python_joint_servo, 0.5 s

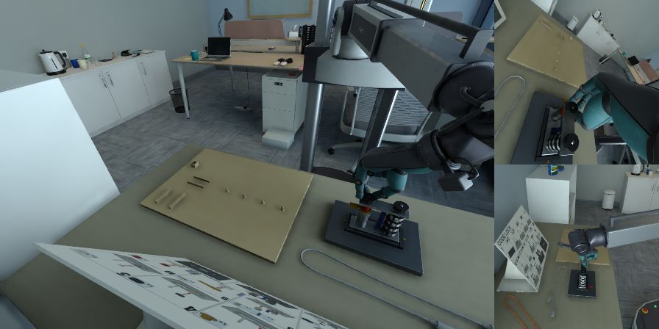R joints -20 85 271 -30 -112 127, 718 140 109, -4 -3 -100, -38 -93 4, 5, tips 3 40 119, 24 62 122, 6 58 121, -8 29 66, -17 31 58. Torso joints 690. Base. Camera 1119 87 443, -70 -40 -59, -46 89 -6
arm.servo_j([-0.344, 1.484, 0.271, -0.516, -1.947, 2.215])
arm.gripper.move(0.005)
arm.move_thumb(0.003, 0.040, 0.119)
arm.move_index(0.024, 0.062, 0.122)
arm.move_middle(0.006, 0.058, 0.121)
arm.move_ring(-0.008, 0.029, 0.066)
arm.move_little(-0.017, 0.031, 0.058)
torso.move(0.690)
base.move(0.000, 0.000, 0.000)

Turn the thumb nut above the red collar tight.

arm.servo_j([-0.335, 1.487, 0.282, -0.487, -1.989, 2.265])
arm.gripper.move(0.033)
arm.move_thumb(0.021, 0.021, 0.123)
arm.move_index(0.023, 0.069, 0.123)
arm.move_middle(0.007, 0.070, 0.123)
arm.move_ring(-0.009, 0.031, 0.078)
arm.move_little(-0.018, 0.033, 0.071)
base.move(0.000, 0.000, -0.001)
